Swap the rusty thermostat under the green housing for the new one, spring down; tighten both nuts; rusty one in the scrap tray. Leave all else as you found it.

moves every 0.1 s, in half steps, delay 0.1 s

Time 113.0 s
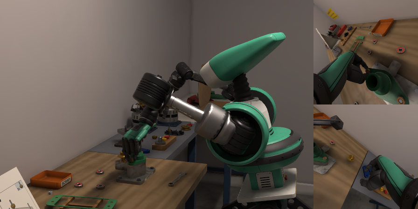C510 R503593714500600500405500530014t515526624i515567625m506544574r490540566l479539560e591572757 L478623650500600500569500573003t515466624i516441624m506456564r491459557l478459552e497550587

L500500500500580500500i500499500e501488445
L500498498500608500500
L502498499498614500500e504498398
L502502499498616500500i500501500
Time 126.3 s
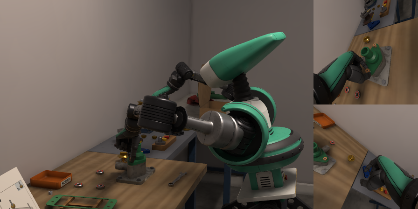C510 R503593714500600500405500530014t515526624i515567625m506544574r490540566l479539560e591571757 L478623650500600500544500410004t515467624i516439625m506456574r490459566l478461559e501559546

L502498500502406500500t502487496i502513496
L500498500502398500500m500500497r500500497l501500497
L500498500500392500500m500500497r500500497l500500498e484464591
L502498500500388500500m500500497l500500498e488462608
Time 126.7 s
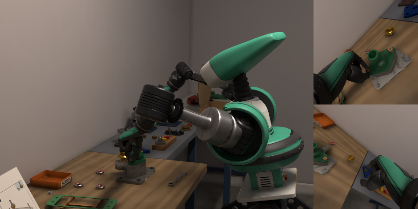C510 R503593714500600500405500530014t515526624i515567625m506544574r490540566l479539560e591571757 L478623650501600500587500450001t514465624i516441625m506456571r490460562l479460556e500553554

L502500500500384500500m500500497r500500497l500499498
L500500500500384500500e494488612
L500500500498384500500m500500497r500499497l500499498
L502500500498396500500t503493498i501506498m500500499r500500499l500500499
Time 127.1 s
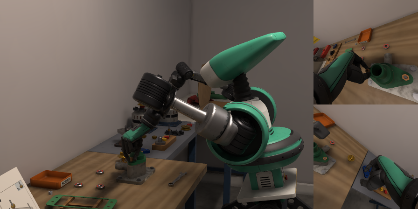C510 R503593714500600500405500530014t515526624i515567625m506544574r490540566l479539560e591571757 L478623650500600501592499540001t514465624i516442625m507456567r490460559l479460553e497548576

L502500500498428500500t501498500i500501500m500500501r500500501l500500501e499510553
L502500499499476498500t500501500i500499500
L500500498499542498500t500501500i499498500
L500500500500592500500t501502500i500498500e502486433
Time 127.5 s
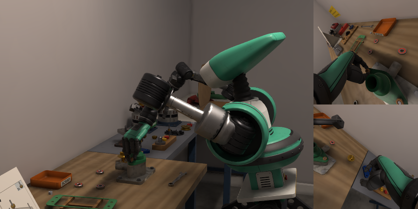C510 R503593714500600500405500530014t515526624i515567625m506544574r490540566l479539560e591572757 L478623650500600500571500570004t514467624i516441625m507456568r490459559l478460554e497550588

L502498500500612500500t500501500
L502496499498616500500
L500500498498616501500e508516389
L500500500500614502500
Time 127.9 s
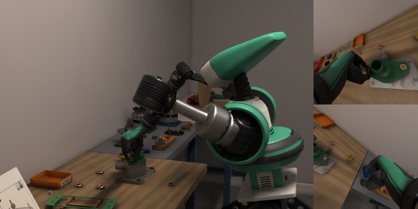C510 R503593714500600500405500530014t515526624i515567625m506544574r490540566l479539560e591571757 L478623650501600499600499498006t514468624i516439625m507456568r490459559l478459554e497549571

L502498500500612500500t500501500i499499500m500500502r500500502l500501501e516534399
L500498498500608500500t501501500l500500502
L500498498500598500500m500500502l500500503
L498500500502590500500m500500502r500500502l500500502
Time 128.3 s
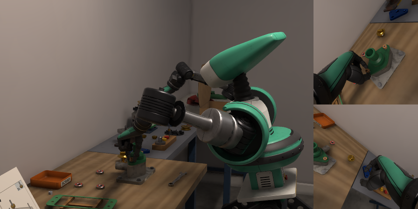C510 R503593714500600500405500530014t515526624i515567625m506544574r490540566l479539560e591571757 L478622650500600499568499427007t514469624i515438625m507456569r490459561l478460555e500555551

L498500501502576499500r500500502e501528480
L498498501502554499500m500500502r500500502l501500501
L500498500500532500500m500500502r500500502l501501502
L500500500500514500500i500499500r500500502
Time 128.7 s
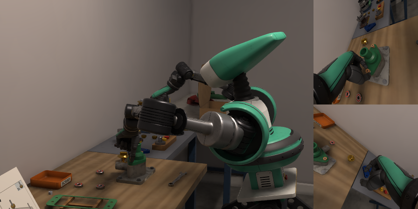C510 R503593714500600500405500530014t515526624i515567625m506544574r490540566l479539560e591571757 L478622651500600500527500404007t515469624i515438625m507456572r490460563l479460557e501561545

L500500500m499500502r500500502
Ll500500501
hold
hold
L502500500500502500500
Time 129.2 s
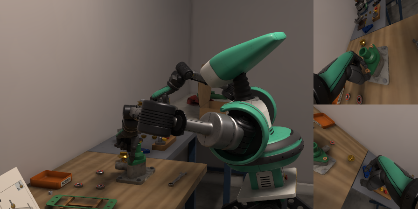C510 R503593714500600500405500530014t515526624i515567625m506544574r490540566l479539560e591571757 L478623651500600500523500403008t515469624i515437625m506456574r490460566l479461559e501562545

L502500500500506500500t500497500i500503500
Lt500495500i500505500
Lt500498500i500503500
Lt501496499i501504499
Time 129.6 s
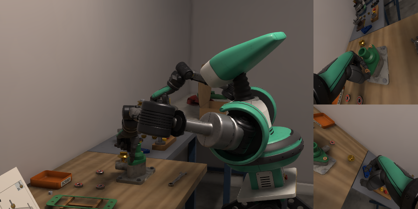C510 R503593714500600500405500530014t515526624i515567625m506544574r490540566l479539560e591571757 L478623651500600500521500402004t515466625i516440626m506456574r490460566l479461559e500563545

Lt501491497i501508497m500500497r500500497l500500498
Lt502487496i502511496l501500497
Lt501488496m500500497r500500497
L500494500t501488496i502511496m500500497r500500497l501499497
L500492500500494500500m500500497
L500492500500466500500m500500497r500500497l500500498
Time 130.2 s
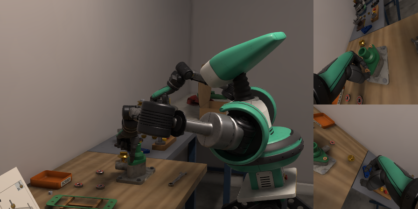C510 R503593714500600500405500530014t515526624i515567625m506544574r490540566l479539560e591571757 L478623651500600500521500402001t515465624i516442625m506456570r490460562l479461556e500563545

L502492499500436500500m500500497r500500497l500500498
L502492499500416500500
L500494500502404500500m500500497r499499498l500499498e492476535
L500496500502398500500
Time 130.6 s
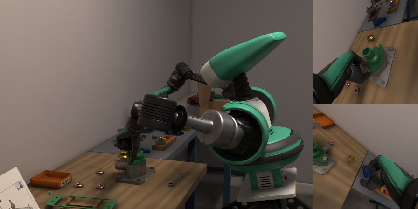C510 R503593714500600500405500530014t515526624i515567625m506544574r490540566l479539560e591571757 L478622650501600499557499418001t514464624i516441625m506456567r491460559l479460553e501558547

L500496500502396500500m500500497r500499498l500499498e483468578
L502496500500408500500
L502500500500434500500
L502502500500462500500t502489497m500499499r499498499
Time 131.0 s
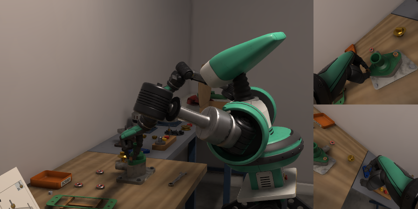C510 R503593714500600500405500530014t515526624i515567625m506544574r490540566l479539560e591571757 L478621650500600500597500475001t515464624i516441625m506456563r490459556l478459551e498552560

hold
hold
hold
hold
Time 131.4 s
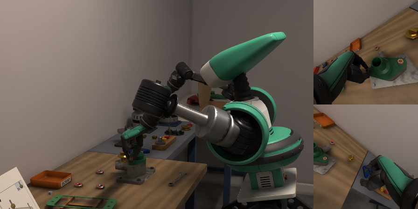C510 R503593714500600500405500530014t515526624i515567625m506544574r490540566l479539560e591571757 L478621650500600500600500492002t515464624i516441625m506455562r490457556l478459551e497551565

L500488498
L500476498t502490497i501510497l500499500e508486494
L498474493500506500500
L497482489498516500500t502491497i501509497
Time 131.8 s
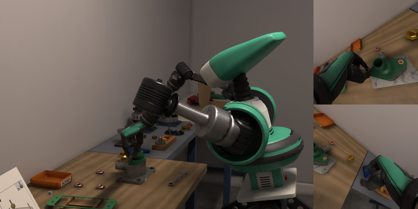C510 R503593714500600500405500530014t515526624i515567625m506544574r490540566l479539560e591571757 L478619650500600500600500491002t515464624i516441625m506455562r490457556l478458551e498550565

L494490482498526500500
L489496477500534500500
L488498474500538500500
L488500472500538500500
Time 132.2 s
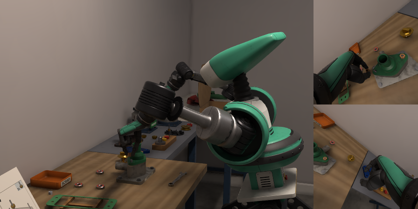C510 R503593714500600500405500530014t515526624i515567625m506544574r490540566l479539560e591571757 L476617646500600500596500471002t515464624i516441625m506455562r490457556l478458551e500552556

L488500472500538500500e520520441
L488500472500540500500t501492497
L488498474500540500500
L488498474500540500500
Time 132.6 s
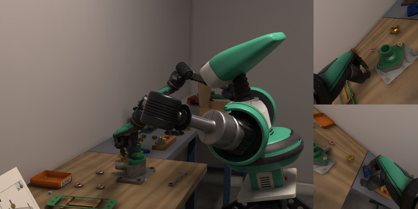C510 R503593714500600500405500530014t515526624i515567625m506544574r490540566l479539560e591572757 L474617641500600500583500445002t515465624i516441625m506455562r490457556l478458551e504557544

L488498472500538500500
L490500473500538500500
L490502473498540500500
L488510474498540500500
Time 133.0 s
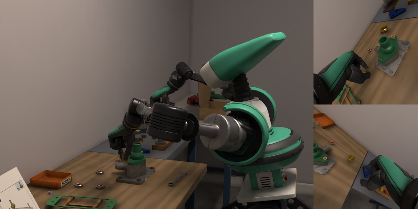C510 R503593714500600500405500530014t515526624i515567625m506544574r490540566l479539560e591572757 L472617635500600500565500424002t515465624i516441625m506455562r490457556l478458551e508562535

L489538479500534500500e508522483
L492568484500526500500e503524488
L497588489500514500500e495524497
L499590496
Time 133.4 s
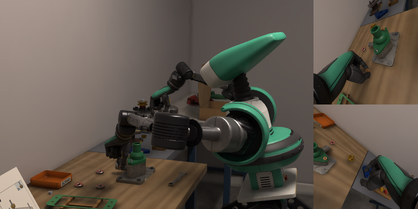C510 R503593714500600500405500530014t515526624i515567625m506544574r490540566l479539560e591571757 L469627631500600500546500411002t515465624i516441625m506455562r490457556l478458551e510567531

L500572500500502502500
L502548500
L500522500
hold
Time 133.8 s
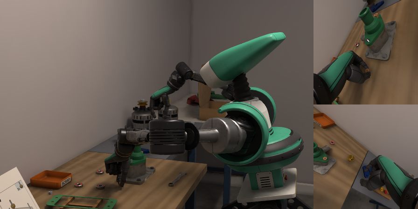C510 R503593714500600500405500530014t515526624i515567625m506544574r490540566l479539560e591572757 L469640631500600500545500411002t515465624i516441625m506455562r490457556l478458551e508572532

L500500500
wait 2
L500502500
L500506500
L500510500
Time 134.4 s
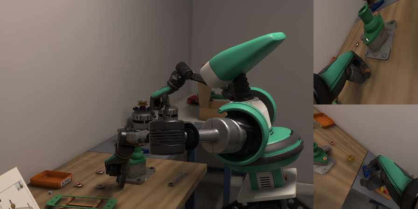C510 R503593714500600500405500530014t515526624i515567625m506544574r490540566l479539560e591572757 L469641631500600500545500411002t515465624i516441625m506455562r490457556l478458551e508572532

L500510500
L500500500
hold
L500500500
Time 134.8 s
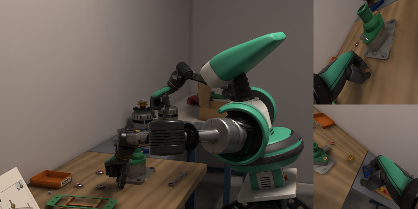C510 R503593714500600500405500530014t515526624i515567625m506544574r490540566l479539560e591572757 L469642631500600500545500411002t515465624i516442625m506455562r490457556l478458551e507572532

hold
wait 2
Lt500493498i501506498
Lt500497499i500502499
Lt500501500i500499500
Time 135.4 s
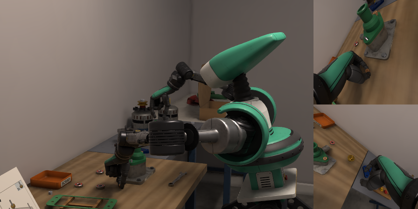C510 R503593714500600500405500530014t515526624i515567625m506544574r490540566l479539560e591572757 L469642631500600500545500411002t515465624i516442625m506455562r490457556l478458551e507572532

Li500499500
Lt500502500i500499500
Lt500502500i499498500
Lt500505500i499494500m500500501r500501501l500500501
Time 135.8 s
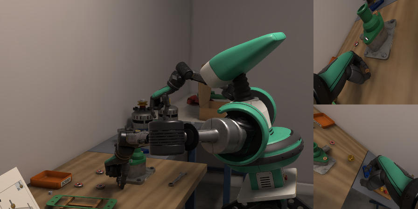C510 R503593714500600500405500530014t515526624i515567625m506544574r490540566l479539560e591572757 L469642631500600500545500411005t515467624i516440625m506455562r490457556l478458551e507572532

Lt500506500i499492500m500501505r500502504l501502503
Li499492501m500502507r500501503l501502506
Lt500503501i500494501m500501508r500501506l500501503
Ll501502503
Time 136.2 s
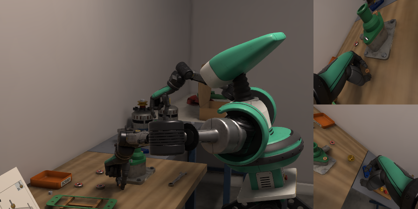C510 R503593714500600500405500530014t515526624i515567625m506544574r490540566l479539560e591572757 L469642631500600500545500411013t515473624i515433625m506456567r490459559l478460554e507572532

Lm500500504r500500504l501502503
L500498500m500500502r500500502l501501503
R496502491500508500500 L502484499m500500502r500500502
R490506481500520500500 L500466498500498500500i499501500
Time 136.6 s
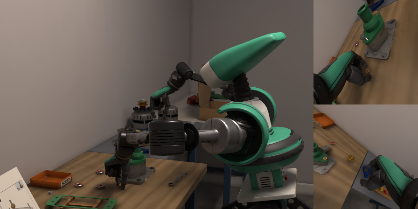C510 R503593714500600500405500530014t515526624i515567625m506544574r490540566l479539560e591572757 L469642631500600499545500411016t515474625i515430626m506457573r490459564l479461558e507572532

R485510470500530500500 L500452490500494500500i500503500r500500501l500500501
R482514463500536500500 L502444482500490500500r500501501
R481516460502540499500 L506436466500482500500
R481514460502540499500 L505428452500474500500
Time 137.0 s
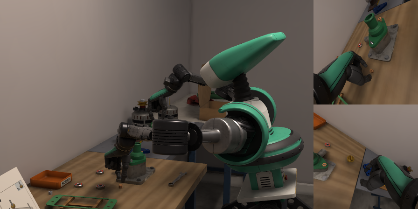C510 R500595708500600500412500548014t515526624i515567625m506544574r490540566l479539560e581569756 L470633629500600500548500413015t515474625i515431626m506457574r490459565l478461559e510571529

R479514460500540500500 L505422444502468500500
R479514460500542500500e428470464 L508420442500466500500
R481516460500542500500 L508422442500466498500
R481514460500540500500 L507426446500470498500
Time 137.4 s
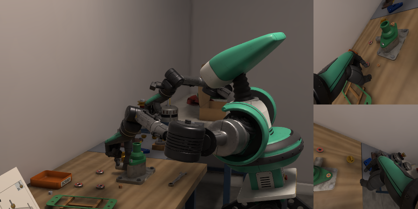C510 R496598699500600500431500572014t515526624i515567625m506544574r490540566l479539560e565565749 L471617618499600500566501425015t515474625i515432626m506457574r490460566l478461560e520572521

R479516460500540498500e450440445 L506444458500476498500
R479514460500540500500e460418435 L503462472498484500500
R480512462500542500500e461434433 L501480486498492500500
R481514460500540500500e457456432
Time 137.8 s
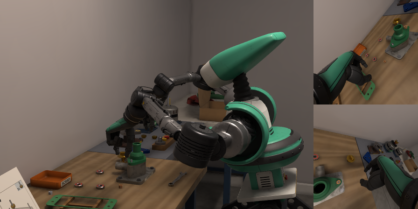C510 R492602691500600500455500589014t515526624i515567625m506544574r490540566l479539560e554553737 L472605609500600501578500438015t515474625i515432626m506457574r490460566l478461560e525573517

R479514460500540500500e460458427
R479520460500540500500e463466425
R482536463500532500500e467474430
R487552468500522500500e473482440
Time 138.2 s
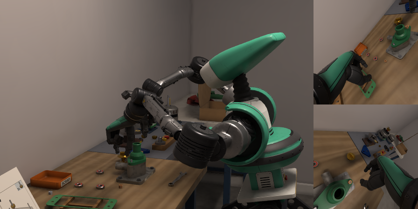C510 R487606682500600500483500599014t515526624i515567625m506544574r490540566l479539560e545545722 L472604608500600500579500439015t515474625i515432626m506457574r490460566l478461560e525573517

R493554480500512500500e479496460
R497544489e486506482 L502500500
R499526496
hold
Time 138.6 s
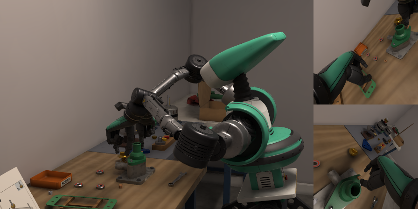C510 R485616677500600501494499600014t515526624i515567625m506544574r490540566l479539560e541543713 L472604608500600500579500439015t515474625i515432626m506457574r490460566l478461560e525573517

hold
hold
hold
R500502498500490500500t500502500i500498500
R500504498500482500500t500503500
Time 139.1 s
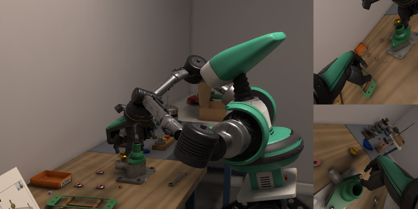C510 R485617677500600501493499600014t515526624i515567625m506544574r490540566l479539560e540544713 L472604608500600500579500439015t515474625i515432626m506457574r490460566l478461560e526573517

R500504500500472502500t501508499i501493499m500500498r500500498l500500498
R502504500498466501500t500502500i500499500m500500501r499500500l501500500
R502506500498462500500t501505499i501495499m500500499r500500499l500500499
R502506499500462500500t500497501i500502501m500500501r500500501l500500501
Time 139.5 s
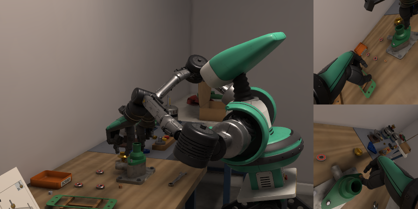C510 R485618677500600500475500597007t515532624i516563625m506544573r490540565l479539559e542543716 L472604608500600500579500439015t515474625i515432626m506457574r490460566l478461560e526573517

R500506498500462500500i499502501
R500506498500462502500
R500506500500464502500
R502506500500466500500t500501500i500498500
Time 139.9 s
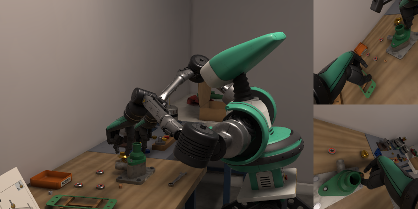C510 R485620677500600500449500586010t515529625i515565626m506543574r490540566l479539560e545544721 L472604608500600500579500439015t515474625i515432626m506457574r490460566l478461560e526573517

R502510500500474500500
R500512498498484500500t500504500i501495500
R500508500t500504499i501496499
R500502500500492502500t500508498i501492498m500500499r500500499l500500499
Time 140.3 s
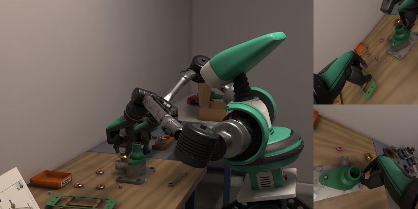C510 R486622677500600500433500574007t515531625i515562626m506543574r490540566l479539560e548545725 L472604608500600500579500439015t515474625i515432626m506457574r490460566l478461560e526573517

R500502500500460502500t501512496i502488496m500500497r500500497l501500497e524500526
R500500500500426500500t501513496i502486495
R502500500498408501500m500500497r500500497l501501497
R502500499498402501500t499511497m500500497r500500497l501500498e562530568
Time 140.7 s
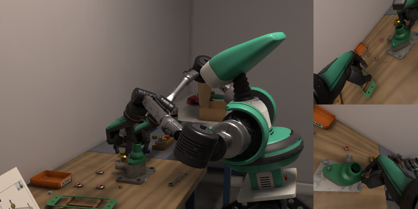C510 R485622677500600500415500553002t517535624i516560626m506544572r490540564l479539557e553545731 L472604608500600500579500439015t515474625i515432626m506457574r490460566l478461560e525573517

R501498496498402501500m500500497r500500497l500500498
R501498494498402501500m500500497r500500497l500500498
R502498490497408503500e538534538
R503498486496414501500t501508497m500500498r500500498l500500498
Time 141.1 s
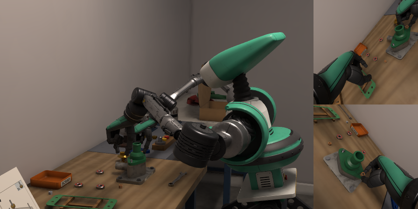C510 R485622679501600501401501486000t515538623i515561626m506544568r490540560l479540554e564552744 L472604609500600500579500439015t515474625i515432626m506457574r490460566l478461560e525573517

R504496483496428501500t501504498i502488496l500500499
R510496478496448499500t501496501i501495498m500500502r500500502l500500502e493560519
R513494479498470500500t500488503i500503500m500498504r500500504l500499506e494566517 Le500498502
Rt500487503i500505500m500498505r500500504e496540509
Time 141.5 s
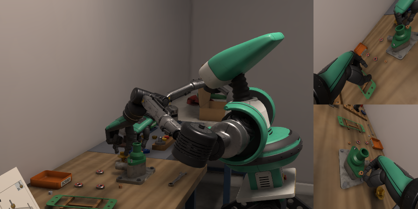C510 R483623679499600501420500440000t515543621i516558625m506544567r490540559l479540553e567561749 L472604609500600500579500439015t515474625i515432626m506457574r490460566l478461560e525573517

Ri500505501m500499504
Rr500500502l501500502
R511498482m500501502r500500502
R503500495499510498500r500500502
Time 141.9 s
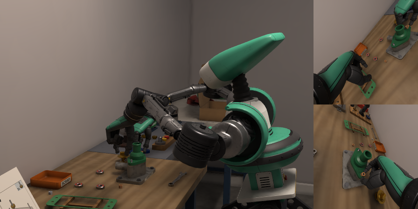C510 R485622677499600500423499436007t515531624i516563626m507542573r490540563l479539559e566566750 L472604608500600500579500439015t515474625i515432626m506457574r490460566l478461560e526573517

R500504498499526498500i500499499
R501502496500550498500r500501501
R503502497500572498500
R502500499500588498500i499500500e472480479
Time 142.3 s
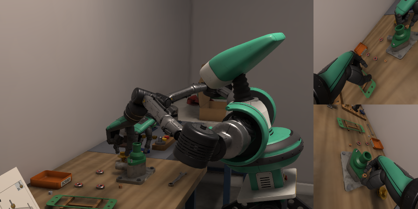C510 R486622676500600500412500452008t515530624i516563625m507543574r490540565l479539560e566564749 L472604609500600500579500439015t515474625i515432626m506457574r490460566l478461560e526573517

R500502502500598498500i499501501
R497502503502604499500
R499502504503606497500
R500502502503606497500
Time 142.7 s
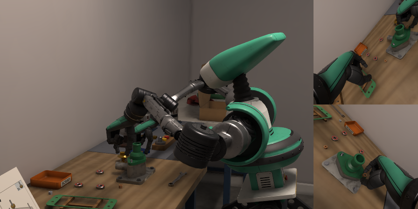C510 R486622676500600499402500518008t515530624i515562625m507543574r491540566l479539560e558559743 L473604608500600500579500439015t515474625i515432626m506457574r490460566l478461560e525573517

R500504502503606497500e428482425
R500500500502594499500i501495500
R500500500502568499500t502505499i501495499l500500499
R500500498500526498500t504511498i501490497m500500498r500500498l500500498
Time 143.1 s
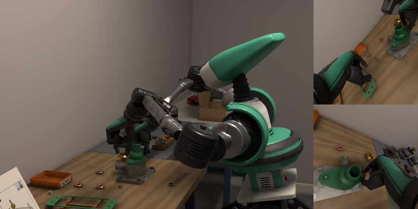C510 R486622677499600500439500580010t512528624i515563626m507543574r491540566l479539560e544556729 L472604608500600500579500439015t515474625i515432626m506457574r490460566l478461560e525573517

R499500498498470500500t506516496i502488495m500500497r500500497l500500497
R499500498498428500500i502488496m500500497l501500497
R499500498498410500500m500500497r499500497e555506561
R499498494498406501500m500500497r499500497l501501497
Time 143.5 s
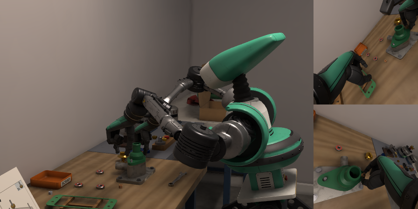C510 R486622677500600501430499572005t512532624i516560625m507543571r491540563l479539557e546556731 L472604609500600500579500439015t515474625i515432626m506457574r490460566l478461560e525573517

R500498492498406501500m500500497
R500500490498406501500m500500497r500501497l500500498e561526554
R502498490496406501500t503508498m500500497l500500498e559524545
R505498489496406501500
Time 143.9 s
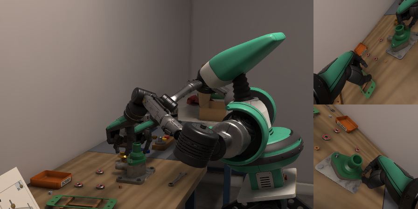C510 R485622677500600501401500514001t514536623i515560626m507543568r490541560l479540554e558560744 L472604609500600500579500439015t515474625i515432626m506457574r490460566l478461560e525573517

R504498484496406501500m500500497r500501498l500501498
R505498481496414501500
R508496477496434501500t501501500i502491497m500500502r500500501l500500501
Rt500494502i500498499m499500507r500500504l500499503
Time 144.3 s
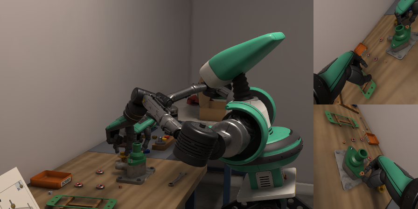C510 R484622679499600502412500453000t515540622i515561626m507544564r490542557l479540552e566565750 L472604610500600500579500439015t515474625i515432626m506457574r490460566l478461560e525573517

R517496473497518497500t500490502i500503500r500499508l500499507
R519498474497562495500i500504500
R516500477497586497500i500502500m500500502e473484485
R509500482497598497500m500500502
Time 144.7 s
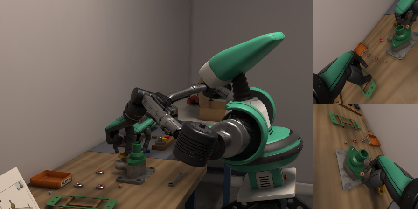C510 R484622678500600502408500461007t515532624i515565626m506543571r490541564l478539558e565564749 L472604609500600500579500439015t515474625i515432626m506457574r490460566l478461560e526573517

R503500488499606498500i501496499m500500502l501500501
R499502496500612498500i501495499m500500502
R500502500500614498500i501495499
R501500502500614498500i500498500e425474418
